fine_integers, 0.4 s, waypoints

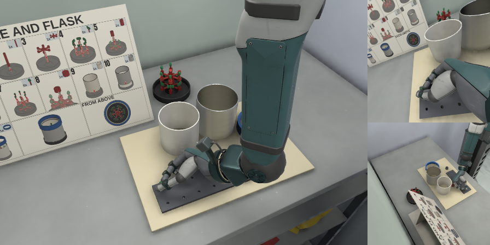R 467 310 24, 17 83 -53, 82 -41 -39, 4, tips 21 21 125, 20 38 112, 5 40 64. Base. Camera 131 447 573, 61 -34 -72, -50 -87 -1
46658,31007,2364,-20033,-9647,-7461,351,2066,2064,12516,2003,3823,11225,546,4007,6381,0,0,0

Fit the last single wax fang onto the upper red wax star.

46662,31062,2155,-20001,-9690,-7554,298,2113,2052,12509,2029,3834,11260,558,4055,6345,7,1,-2
